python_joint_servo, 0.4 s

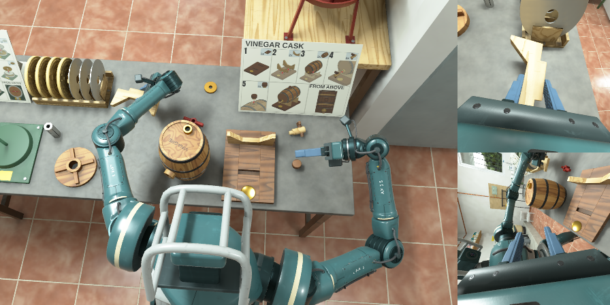R joints 59 50 -35 95 -45 88 11, 421 -156 322, -25 90 -35, 45 -22 -86, 43. L joints 78 40 -89 61 -133 99 114, 567 464 85, -5 68 -73, 100 4 -3, 39. Torso joints 418. Base. Camera -23 -76 1377, 34 11 -93, 31 -95 0
right.servo_j([1.025, 0.873, -0.604, 1.663, -0.783, 1.542, 0.194])
right.gripper.move(0.043)
left.servo_j([1.365, 0.696, -1.559, 1.065, -2.323, 1.729, 1.987])
left.gripper.move(0.039)
torso.move(0.418)
base.move(0.000, 0.000, 0.000)

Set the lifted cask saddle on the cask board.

right.servo_j([1.017, 0.871, -0.610, 1.675, -0.787, 1.529, 0.200])
left.servo_j([1.401, 0.706, -1.537, 1.157, -2.254, 1.690, 1.760])
left.gripper.move(0.029)
